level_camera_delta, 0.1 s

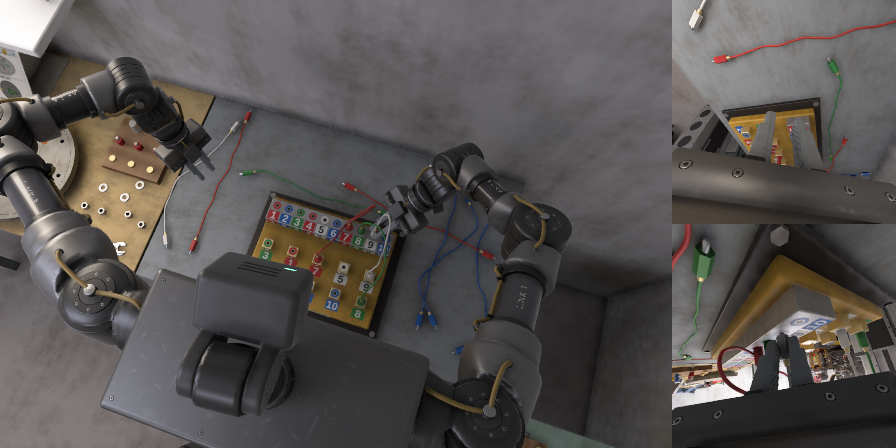R 55 1149 344, -67 67 -33, 45 1 -89, 13. L -353 1042 465, 23 95 -21, 69 0 73, 21. Base. Camera 1238, -4 95 30, 100 4 0

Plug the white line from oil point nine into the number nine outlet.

R500509500500500499487 L500500501 B500500500
